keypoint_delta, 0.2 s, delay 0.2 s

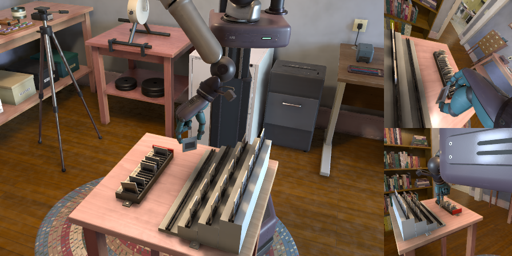R 2 608 967, 1 100 -1, -92 0 -40, 29, tips 15 16 124, 15 76 125, 6 44 66, -10 41 59, -21 40 54. Base. Camera 720, 1 51 86, 100 -2 0

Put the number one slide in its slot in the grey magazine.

R429503542485500474509499528t500507499i501494499m500500500r499501499l500501499
